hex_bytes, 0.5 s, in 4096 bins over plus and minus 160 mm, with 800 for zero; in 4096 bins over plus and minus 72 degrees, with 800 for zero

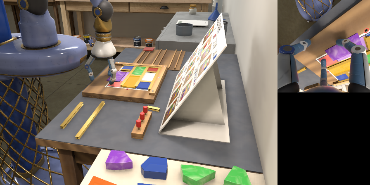R -142 403 948, -5 100 0, 98 5 17, 77, tips 0 -47 147, 41 23 147, -40 23 146. Base. Camera 435, -1 45 89, 100 2 0

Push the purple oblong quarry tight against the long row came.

7968D27FB8008008007308008008008008008007EE808804800800800
